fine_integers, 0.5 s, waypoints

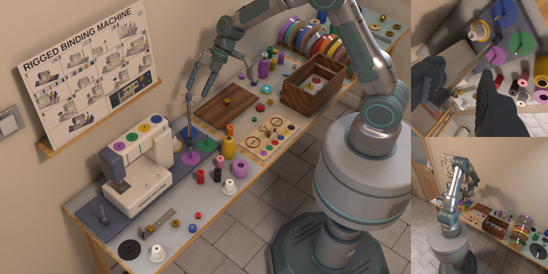R 488 389 253, -10 52 -85, -60 -71 -37, 42. Base. Camera -546 1018 1341, 57 -36 -74, -53 -85 0
48781,38882,25311,-25073,7972,3536,4189,0,0,0

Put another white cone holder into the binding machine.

38228,37529,23355,-28286,1816,2309,4189,0,-1,-1
